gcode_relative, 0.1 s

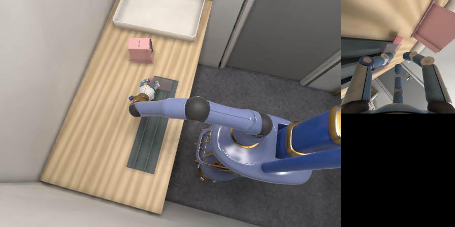R 609 -155 66, 0 -82 -57, 1 -57 82, 26, tips 0 -21 146, 18 10 146, -18 11 147. Base. Camera 370 314 1106, 9 -30 -95, -97 -24 -1

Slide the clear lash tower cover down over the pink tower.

G91 G1 X9.0 Y3.0 Z-0.6 A0.3 B0.0 C-2.0 S25.5
